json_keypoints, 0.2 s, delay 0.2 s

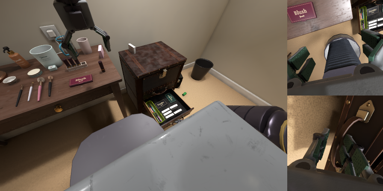R 229 -485 290, 61 -1 -79, 79 0 61, 37. L 506 -34 957, 0 0 -100, 0 -100 0, 112. Camera 89 -37 1151, 54 -29 -79, -48 -88 0
{"right": {"points": [155.8, -484.0, 385.0, 206.9, -484.6, 272.8, 251.7, -484.7, 307.5]}, "left": {"points": [506.3, -33.8, 1077.3, 505.8, -99.6, 957.2, 505.8, 32.4, 957.4]}}

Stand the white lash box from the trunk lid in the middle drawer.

{"right": {"points": [153.2, -484.1, 388.3, 202.0, -484.6, 274.3, 251.4, -484.6, 312.6]}, "left": {"points": [506.4, -33.9, 1077.3, 506.0, -99.9, 957.2, 506.0, 32.1, 957.3]}}
